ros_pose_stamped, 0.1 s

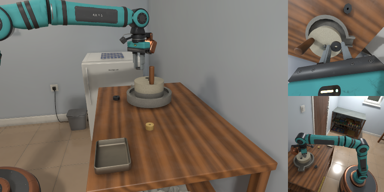R 844 92 972, 0 -1 -100, -48 88 -1, 33. Camera 537 -803 1185, 32 87 -37, 94 -35 -1
pose: {position: {x: 0.8438, y: 0.0920, z: 0.9723}, orientation: {x: -0.246, y: 0.969, z: -0.003, w: 0.000}}
gripper: {position: 0.0326}

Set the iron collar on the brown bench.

pose: {position: {x: 0.8106, y: 0.1262, z: 0.9490}, orientation: {x: -0.152, y: 0.988, z: 0.001, w: -0.002}}
gripper: {position: 0.0000}
